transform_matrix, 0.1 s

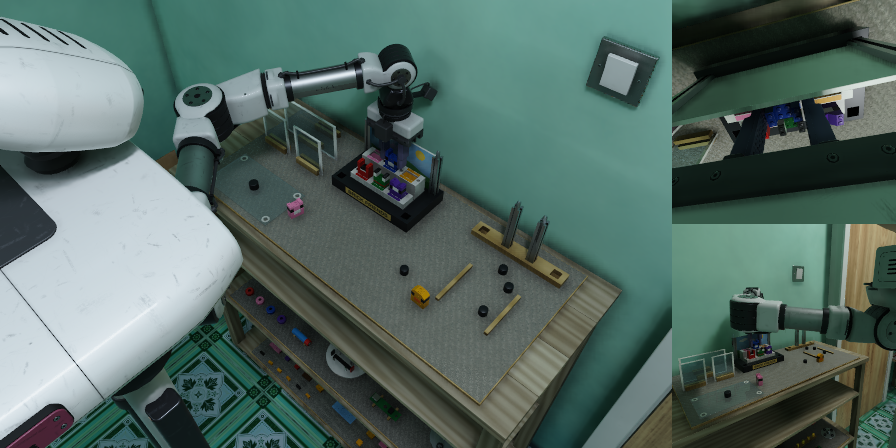R 794 74 100, 0 -1 -100, 1 -100 1, 36. Base. Camera 65 -507 946, 45 48 -75, 70 -72 -4
matrix: 1.000 0.006 0.003 0.794 0.006 -1.000 -0.011 0.074 0.003 0.011 -1.000 0.100; gripper: 0.036
base: 0.000 0.000 0.000

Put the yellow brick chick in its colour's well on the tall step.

matrix: 1.000 -0.021 0.002 0.791 -0.021 -1.000 -0.011 0.070 0.003 0.011 -1.000 0.130
